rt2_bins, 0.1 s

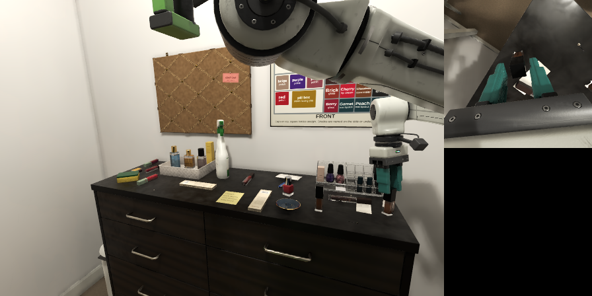R 778 -256 84, -11 -10 -99, -72 70 1, 37. Base. Camera 16 -87 361, 88 43 -22, 43 -90 -5

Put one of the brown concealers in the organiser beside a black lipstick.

0 127 128 128 128 128 128 181 128 128 128
